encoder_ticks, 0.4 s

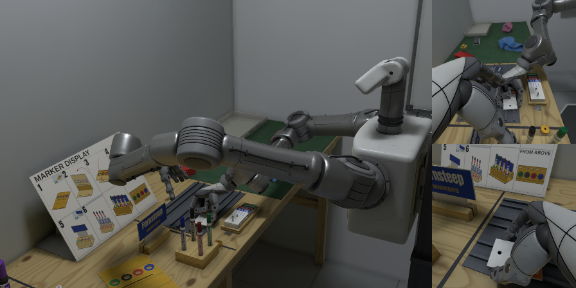R joints 70 35 -89 107 23 -50 122, 625 103 17, -3 54 -84, 100 5 -1, 31, tips 13 15 134, 16 77 134, 7 47 70, -11 45 61. L joints 107 61 -132 74 0 70 111, 622 221 209, -47 -17 -87, -35 94 0, 104, tips 9 10 133, 25 -112 135, 7 -113 135, -11 -113 131. Torso joints 636. Base. Camera -184 1319 916, 48 -79 -39, -86 -50 -3
2845,2444,1040,3270,2308,1474,3435,31,13,15,134,16,77,134,7,47,70,-11,45,61,3264,2743,546,2891,2050,2849,3308,104,9,10,133,25,-112,135,7,-113,135,-11,-113,131,636,0,0,2048

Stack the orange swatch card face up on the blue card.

2869,2481,1055,3354,2331,1415,3455,16,16,45,128,19,55,129,7,48,68,-11,46,60,3265,2744,546,2893,2049,2848,3309,104,9,10,133,25,-112,135,7,-113,135,-11,-113,131,636,0,0,2048
